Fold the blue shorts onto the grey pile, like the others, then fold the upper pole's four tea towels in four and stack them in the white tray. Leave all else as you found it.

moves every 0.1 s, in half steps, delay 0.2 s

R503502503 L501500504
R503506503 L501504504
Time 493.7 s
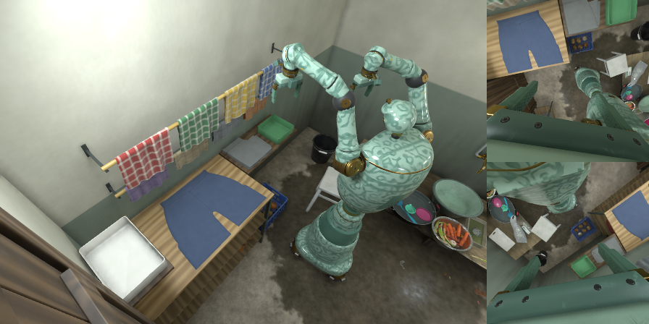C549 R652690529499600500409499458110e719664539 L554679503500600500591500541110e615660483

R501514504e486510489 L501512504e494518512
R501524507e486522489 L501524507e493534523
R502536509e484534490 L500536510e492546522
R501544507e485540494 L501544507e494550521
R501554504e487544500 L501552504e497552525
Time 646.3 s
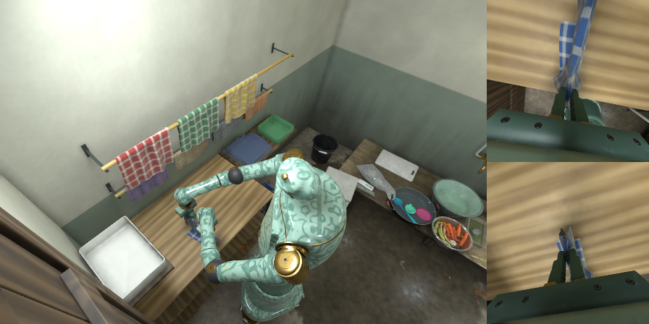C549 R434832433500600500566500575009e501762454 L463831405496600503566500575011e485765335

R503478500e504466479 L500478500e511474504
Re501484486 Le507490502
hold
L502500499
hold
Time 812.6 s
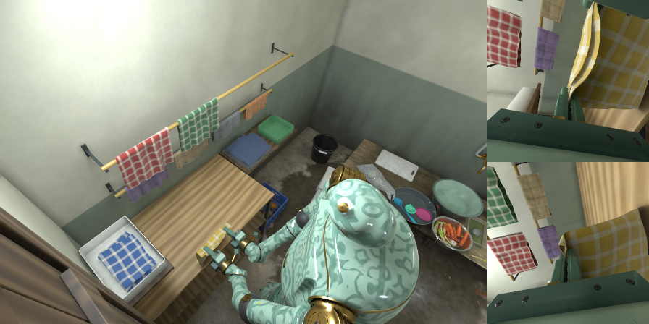C549 R487808404425518564514598489003e583758395 L463807376424517563514598489003e514741296

R475456517484482477500 L492454506484486477500
R475460517484482477500 L495458504484486477500
R476464515485482476500 L497464503485484476500
R479470515490480475500 L501470504489482473500
R481474518491478476500 L505476506491480474500
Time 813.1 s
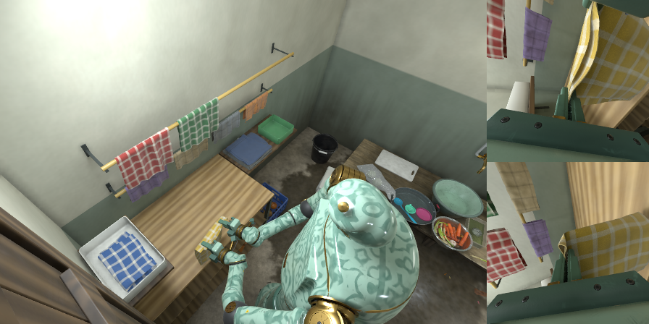C549 R481797409423541549535591478003e587756409 L461796377423541549535591479003e504733290

R482480520491478476500 L509480508491478476500e495486525
R485480520491478474500 L512480511491478476500
R488480520491478474500 L514480511491478474500
R491478520491480474500 L517478512491480474500
R491474518493480475500 L517474512491480476500
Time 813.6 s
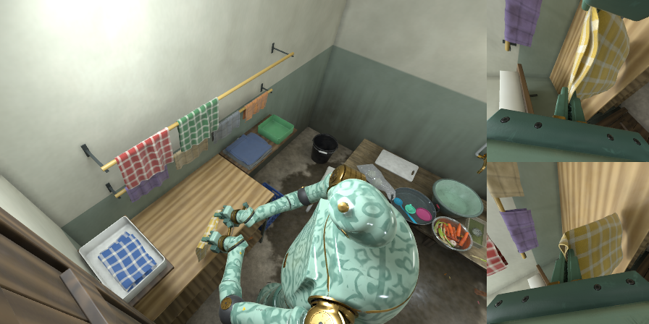C549 R476791414428562530559578481003e582750423 L463790379428562530559578481003e503730296

R493466516495476475500 L521464514494476477500
R494458518497474477500 L524458514498474478500
R494448518501474479500 L528448516501474479500
R495440517501474479500 L532440518501474479500
R497434515501474479500 L534432516501474479500
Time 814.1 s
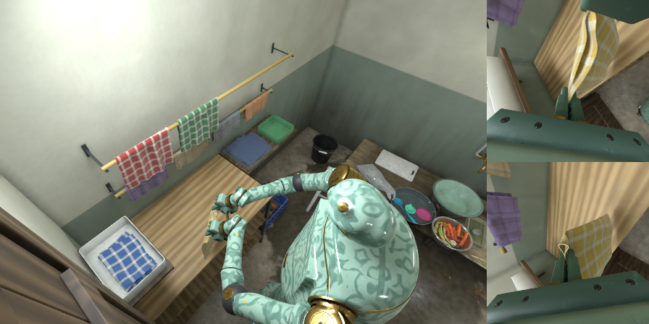C549 R473782419439578513578562492002e575740435 L469781383439578513578562493003e505728305

R497430515502474480500 L533428515502472480500e504472543
R497428513502474480500 L527428514500474482500e500466541
R496428511503476482500 L520428512500476484500e504470540
R495430507503482487500 L513428510501482489500
R494430505501490494500 L509428508501488494500
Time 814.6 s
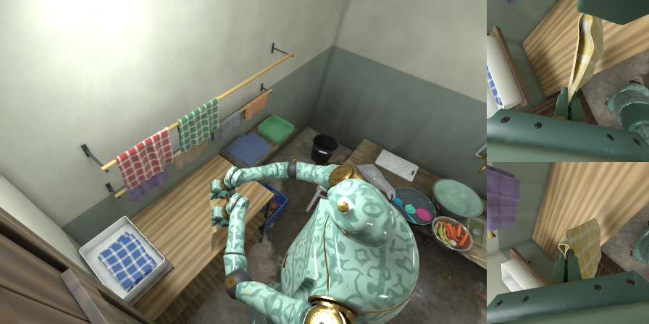C549 R472764423452588502587547514002e566727443 L477763387453588502588546513003e507722315

R495430504500492497500 L508428506500490500500e498468523
R495428504500492497500 L508428506500490500500e487452519
R495426504502492499500 L506428508502492499500e476434515
R494426505503492497500 L507428505500492497500e473424511
R495426504502492496500 L505426503500490497500e474416509
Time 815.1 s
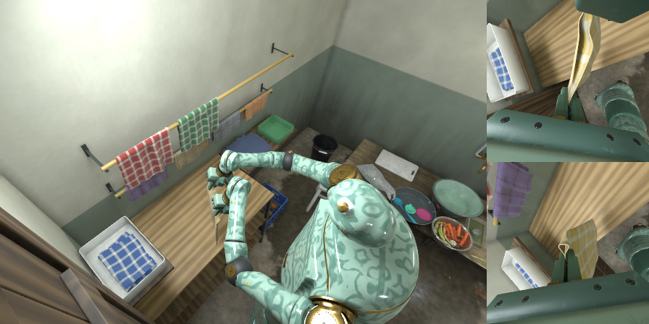C549 R471745425456590498587543523002e560717446 L480743389457590498587543523003e504711321

R496426501500492497500 L505426503500490497500e479410512
R496426501502492499500 L505426503500492497500e485408510
R497424503502492499500 L507424505500492497500e492408506
R497424503502492499500 L505424503503490497500e497412505
R496424501502490499500e489472499 L504422502503490497500e505422506
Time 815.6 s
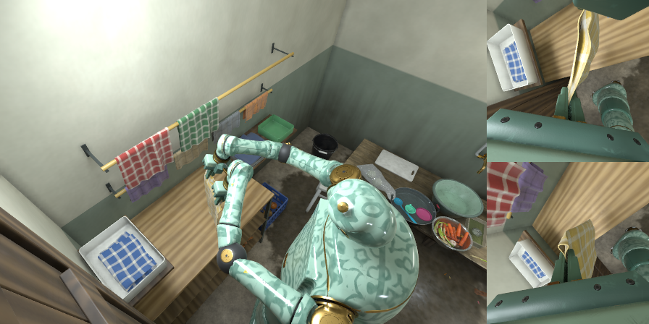C549 R469725425459591496586541530002e553705447 L481723391458591496586541530003e499687323

R496424498502490499500e477446498 L504422502500492497500e512424508
R496422498503492497500e480434498 L504422502500492497500e519426510
R499418498503492497500e481436495 L501420502502492499500
R500424497502492499500 L503424500502492499500
R497438497502494499500 L502438499500494500500
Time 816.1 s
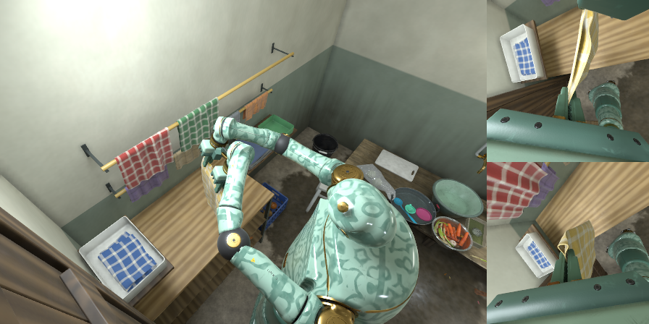C549 R468704426461592494584539538002e548691446 L482702392461592494584538538003e503667325

R499456498502496499500 L500458500500496500500
R499476498 L500478500
L500492500500498500500
R502500499
hold
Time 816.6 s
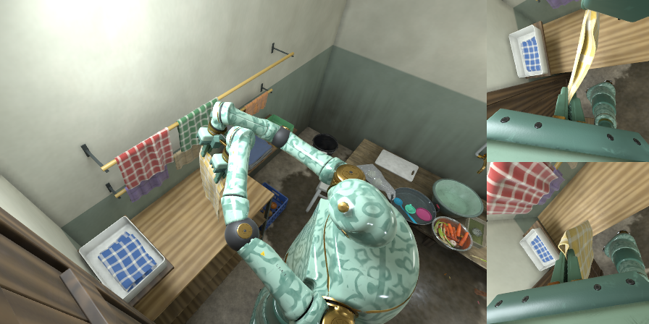C549 R468692425462592493583538541002e545683445 L483691392462592493583538541003e506660327

hold
B501500501
B504500504
B507499508
B509499511
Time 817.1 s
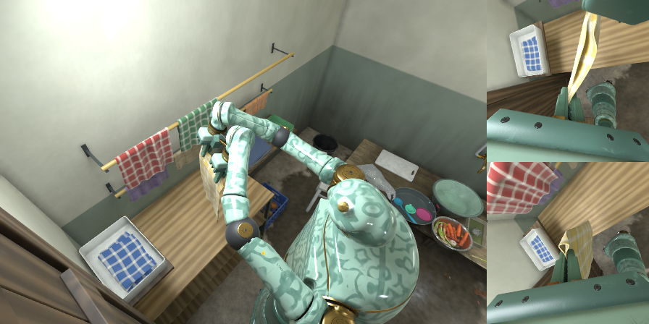C549 R468692425462592493583538542002e544683445 L482691392462592492583538542003e506660327

B512499514
B515499517
B517498520
B519498523
B522498525
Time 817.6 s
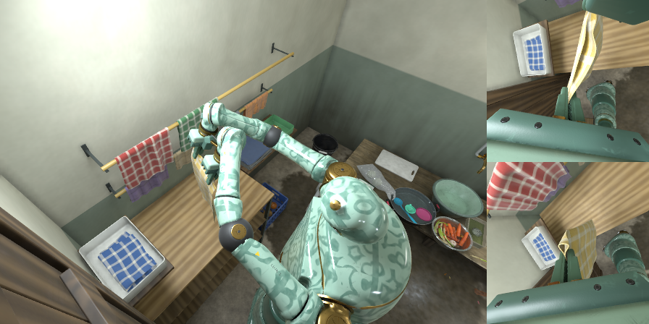C549 R457692421462592491581538546002e531683445 L473691389462592490580538546003e500660325

B523498526
B524497528
B525497529
B526498530
B526498530
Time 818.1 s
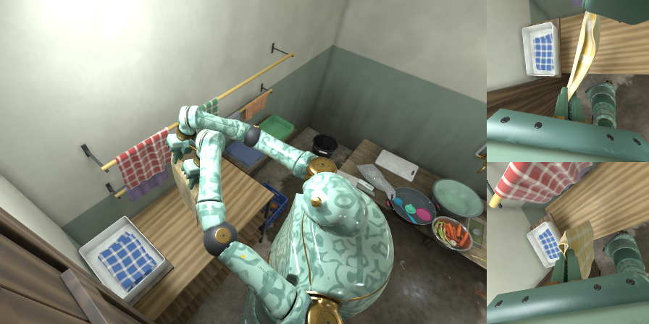C549 R437692413463592487576538553003e508683444 L456691383464592486575538554003e489660322

B526498530
B525498530
B524497528
B523497527
B522498525
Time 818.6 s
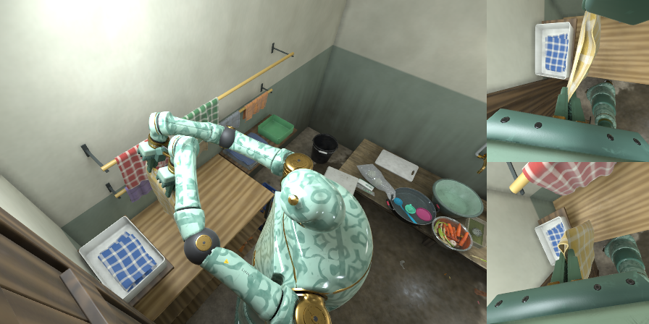C549 R416692401465592483569538562003e483683440 L438691373466592483569538562003e478660316

B520498523
B519498521
B516499519
B513499516
B511499512
